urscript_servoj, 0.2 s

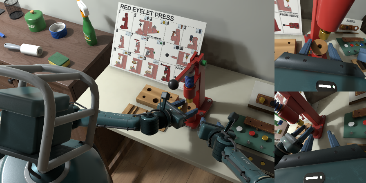R joints 89 44 -115 101 17 -15 -83, 575 -86 911, 64 59 -50, 48 -81 -34, 48. L joints 47 21 -70 93 -14 -59 -106, 610 32 887, 93 -13 -35, -14 -99 1, 55. Torso joints 380. Base. Camera -99 -454 1877, 48 51 -72, 65 -75 -10
servoj([1.5550, 0.7655, -2.0046, 1.7674, 0.3036, -0.2633, -1.4507]) # right
rq_move(144) # right
servoj([0.8136, 0.3624, -1.2202, 1.6209, -0.2442, -1.0367, -1.8519]) # left
rq_move(128) # left
set_torso([0.380])
set_base([0.000, 0.000, 0.0000])

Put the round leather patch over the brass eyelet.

servoj([1.5560, 0.7652, -2.0055, 1.7675, 0.3045, -0.2634, -1.4508]) # right
servoj([0.8200, 0.3588, -1.2203, 1.6127, -0.2259, -1.0371, -1.8613]) # left
rq_move(136) # left
set_base([0.000, 0.000, 0.0001])
